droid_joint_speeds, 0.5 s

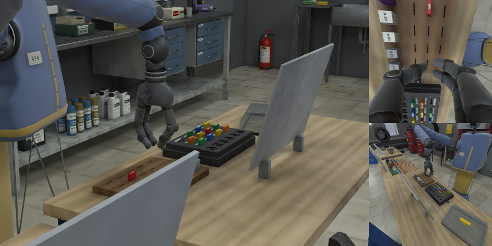R joints 125 45 -124 124 -70 16 0, 632 -250 93, -1 1 -100, -97 26 1, 13, tips 0 -19 176, 15 17 178, -15 17 178. Torso joints 598. Base. Camera 1141 -1853 624, -25 93 -27, 97 26 1

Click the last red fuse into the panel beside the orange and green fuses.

[0.14, 0.41, -0.19, 0.03, -0.15, -0.09, -0.42, 0.92, 0.000, 0.000, 0.000, 0.000, 0.000, 0.000, 0.000, 0.000, 0.000, -0.001, 0.000, 0.000, 0.002]
